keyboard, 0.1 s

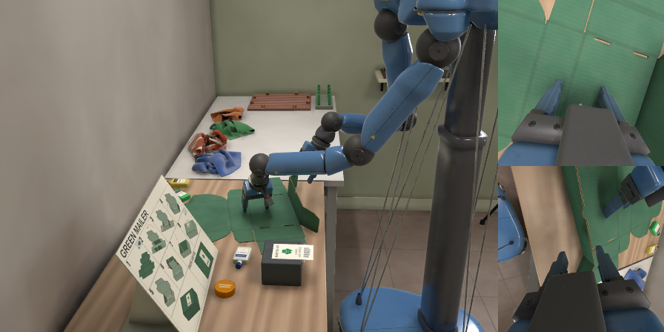R 162 776 1691, -47 88 -10, -88 -48 -6, 55. L -12 852 1617, -10 90 43, 97 0 23, 70. Base. Camera 871, -2 39 92, 100 4 0

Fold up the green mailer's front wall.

R> d6 w3 x1
